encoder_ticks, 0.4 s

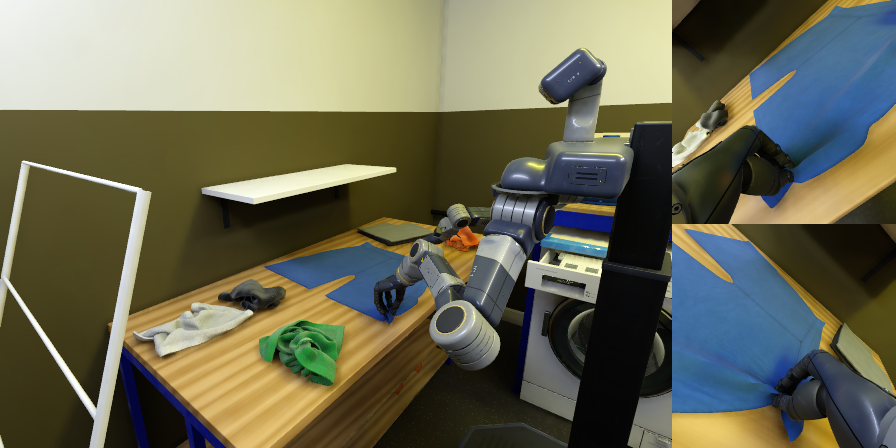R joints 54 54 -95 108 24 -74 56, 484 -154 817, 0 0 -100, 100 1 0, 0, tips 16 39 125, 21 53 126, 6 54 126, -13 47 122, -28 49 110. L joints 84 55 -112 125 23 -67 48, 397 212 817, 1 -1 -100, -100 5 -1, 0, tips 14 -41 125, 22 -54 127, 3 -53 125, -13 -47 121, -28 -49 109. Torso joints 533. Base. Camera -110 1013 1354, 64 -72 -28, -75 -66 -3
2662,2664,965,3278,2324,1203,2685,0,16,39,125,21,53,126,6,54,126,-13,47,122,-28,49,110,3002,2679,773,3470,2313,1282,2599,0,14,-41,125,22,-54,127,3,-53,125,-13,-47,121,-28,-49,109,533,0,0,2048

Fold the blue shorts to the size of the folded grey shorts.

2663,2675,983,3308,2343,1168,2683,0,22,86,96,18,25,112,5,40,118,-12,47,122,-28,49,110,2995,2699,818,3511,2356,1234,2598,0,22,-86,96,18,-25,112,5,-41,118,-12,-47,122,-28,-50,109,533,0,0,2048
